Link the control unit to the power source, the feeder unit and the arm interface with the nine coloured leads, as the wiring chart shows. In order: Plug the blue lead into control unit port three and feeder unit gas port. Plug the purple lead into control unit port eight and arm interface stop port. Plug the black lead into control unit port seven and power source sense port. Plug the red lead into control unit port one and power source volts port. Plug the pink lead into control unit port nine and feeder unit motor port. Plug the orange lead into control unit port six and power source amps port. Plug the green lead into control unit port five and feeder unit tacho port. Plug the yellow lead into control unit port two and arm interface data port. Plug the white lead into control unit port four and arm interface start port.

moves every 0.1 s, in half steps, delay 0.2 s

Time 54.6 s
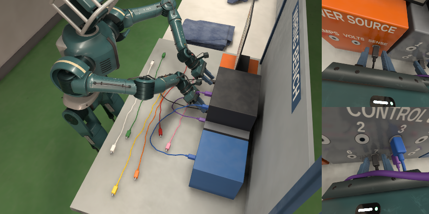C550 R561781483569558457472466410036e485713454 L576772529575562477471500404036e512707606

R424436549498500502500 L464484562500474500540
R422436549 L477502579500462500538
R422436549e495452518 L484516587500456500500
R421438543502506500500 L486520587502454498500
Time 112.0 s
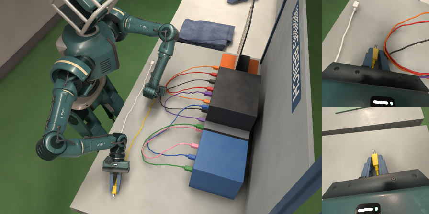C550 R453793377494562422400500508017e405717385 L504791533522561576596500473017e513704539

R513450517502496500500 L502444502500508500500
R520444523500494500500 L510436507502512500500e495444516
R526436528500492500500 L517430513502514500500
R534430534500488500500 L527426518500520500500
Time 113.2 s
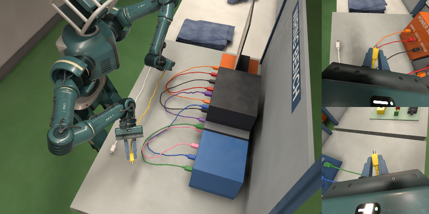C550 R477755399515563424402500481017e421706386 L523753546551562559576500434017e508671571

R565462553500472500500e553458520 L545480485502532498500
R567466553500472500500e551454522 L542486479502532500500
R566468555500472498500e547468521 L542488475500532502500e498500530
R566476557500470498500e543480521 L540492473498532500500e505516538
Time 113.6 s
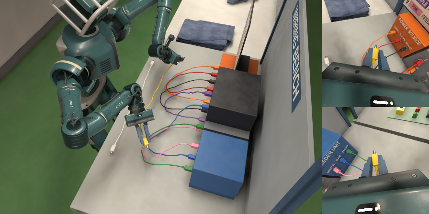C550 R491745411530563428408499461017e433698391 L534747545564561546557501418017e506668578

R566482559500468500500 L536496468498532500500e511528539
R568488563500468500500 L533500458500534500500e514530527
R568494567500468500500 L528504446500534500500e512522507
R567498569500466500500 L521510429500534500500
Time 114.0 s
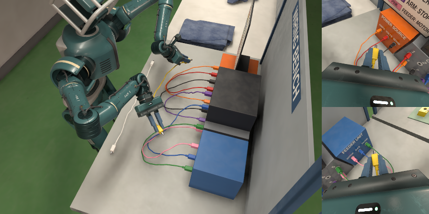C550 R504741422543563435417499444017e441695394 L541746539572562531539500408017e507671584

R565498569502466498500 L516512417500536500500
R563498569502466498500 L516514415500534500500
R564500567500468500500 L518518417498532502500
R564502561500472500500 L519526423498532502500
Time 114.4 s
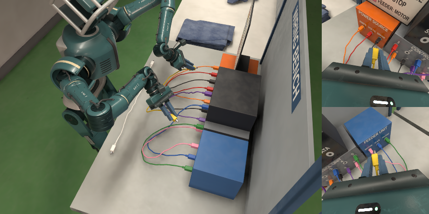C550 R520740438559563450436500423017e453693402 L547747523578561509511501401017e511675580

R560506556500474500500 L523532427500530500500
R557508550500476500500 L525540434500526500500
R555510540502478498500 L524542440498524502500e518540477
R554510530502480498500 L526542450498522502500e519550489
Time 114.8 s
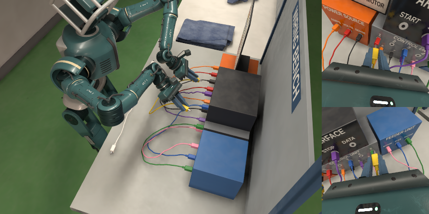C550 R532740450568563461451499413017e459694407 L552752508578562493491501400017e513679575

R549510519500482500500 L525540458500518500500e517546491
R539508511500486500500 L520532467500514500500e511532489
R530506506500490498500 L516522477498510500500e505518490
R516504503500494498500 L509514489
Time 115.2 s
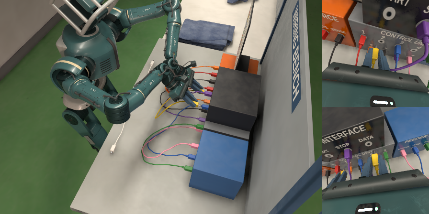C550 R545743458573563473466499406017e464696411 L558762496576562480474501404017e517690570

R506502500 L502506496500502500500
hold
L500500500
R500500500
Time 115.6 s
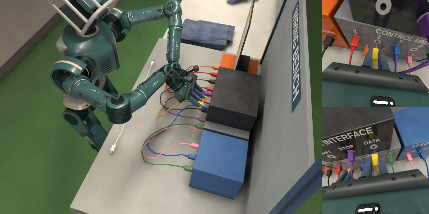C550 R548743458574562476470500405017e464697411 L560764494575562477470500405017e517691569

hold
hold
R502500498500500502500 L502500496
R506498496 L504498494
R512498495 L506498494
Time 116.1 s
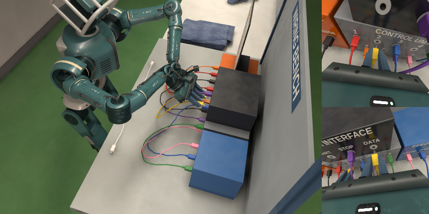C550 R548744458574563476469499405017e464697411 L560764493575562477470500405017e517691569

R516498495 L508500497
R518500495 L508500497
R522500494 L508500497
R529500492 L510500497
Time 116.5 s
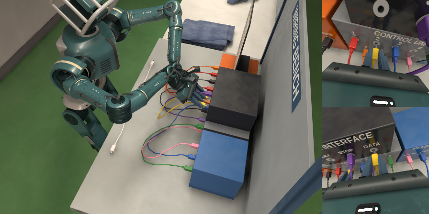C550 R551743457574563476469499405017e465697412 L562764493575562477470500405017e517691568

R535500488 L514500495
R529500490 L521502493
L524504494
R512500495 L529502490
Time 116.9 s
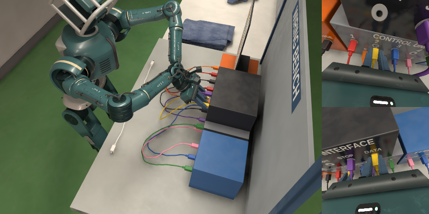C550 R554743456573564476469499405017e466698414 L564764492575562477470501404017e517692568

R504500496 L529502490
R504500498 L527504492
L519502493
R502500500 L510502497
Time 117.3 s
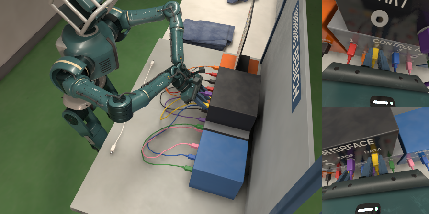C550 R554743456574563476470499405017e466698413 L566764491575563477470501404017e517692567

R500500500 L500502500
R498498500 L498502500
hold
hold
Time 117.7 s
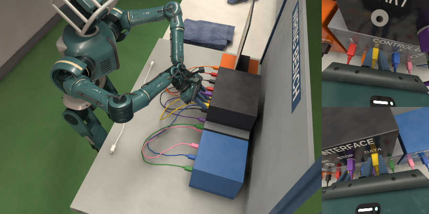C550 R554743456574563476470499405017e466698413 L566764491575562477470500404017e518692567

R500500500500500500519 L500502500500500500519
hold
R498500500
L500500500
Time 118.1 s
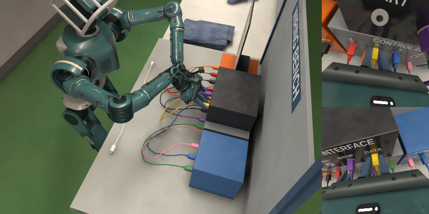C550 R554743456574563476470499405026e466698413 L566764491575561477470500404024e518692567

hold
hold
R492494503 L490492503
R475480508 L471476510
R453464513500502500500 L450464527500494500500
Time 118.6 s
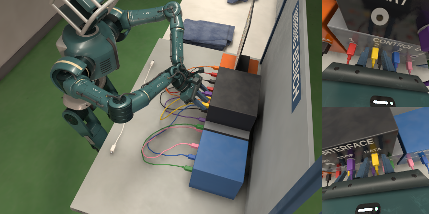C550 R554743456574563476470499405036e466698413 L566764491575561477470500404036e518693567

R427454515500506500500 L430462549500482500500e489460519
R407472506500518500540 L423478575500466500540
R395510485500536500540 L427502597500448498540
R392544469500550500540 L432518610500438498538
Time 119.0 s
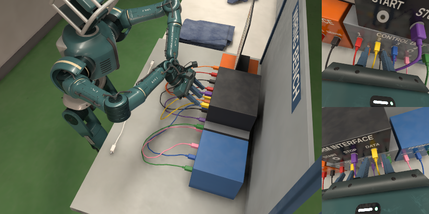C550 R542735459573563474466500406036e461692410 L553757499577562483479500402036e516685572

R392558461498558502500 L434524612500436500500e505514490
R390564460498560502500e519496521 L432524612500436500500e507518492
R390564462498560500500e518468531 L430524611502436500500e508528499
R388562460498560500500e517460537 L428524613502436500500e508528503
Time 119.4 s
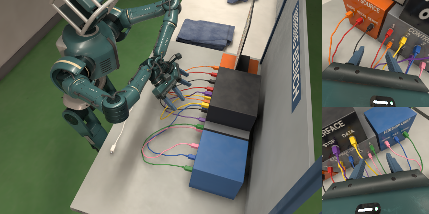C550 R521742453562563452439500421065e462694410 L540760519578562513517500401067e516687571

R386562462500560502500e519464541 L428526611502436500500e502510500
R386564462500560502500e521468544 L428526609500436498500e498492498
R384564462498560502500e521486538 L424524609500434498500e501502514
R384562466498560500500e517520511 L422524609500434500500e505522538
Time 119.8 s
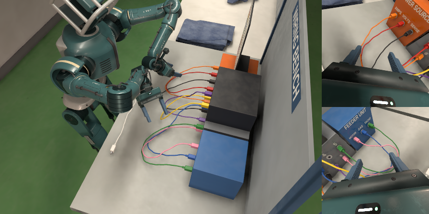C550 R497756445537562431412500453078e466687417 L524766543563562547560500420078e517691572

R386562468500560500500e509550487 L422526609500436500500
R386564470500560500500 L422526607502436500500
R386562470500560502500 L421528605502436500500
R401552475500552502500 L434534584500446500500
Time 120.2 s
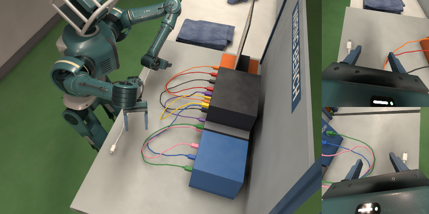C550 R470771437500562421400500501078e469694419 L505772569531562572592499461078e517695584

R427538483500536500500 L458538551500466500500
R455526491500524500500 L480534523500484502500
R470518494500516500500 L494524506
R482510497500510500500 L500514500e500520502
